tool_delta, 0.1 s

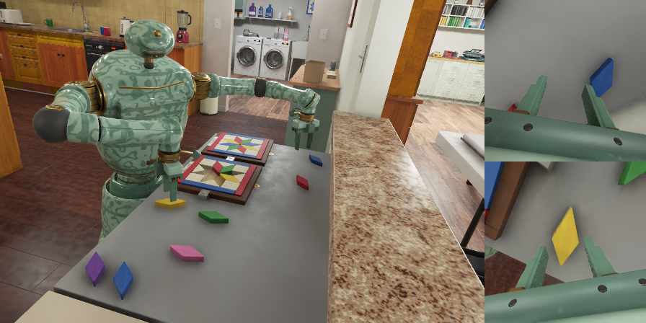R -190 541 862, -1 100 0, 51 0 -86, 53. L 313 509 1272, 4 100 -4, 91 -2 42, 52. Base. Camera 592, 4 43 90, 100 -8 0

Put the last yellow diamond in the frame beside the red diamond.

R500500500500500500500 L502539509497500467500 B500500500
